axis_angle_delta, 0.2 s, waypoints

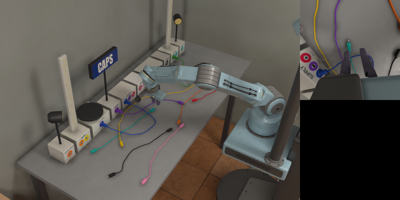R 591 201 75, -3 -22 -97, -99 15 0, 23. Base. Camera -167 1444 1286, 41 -65 -64, -84 -54 1

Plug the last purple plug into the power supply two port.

position: -1.1 -1.8 -0.1; rotation: -0.02 0.02 -1.00 9.6
base: 0.0 0.0 0.0
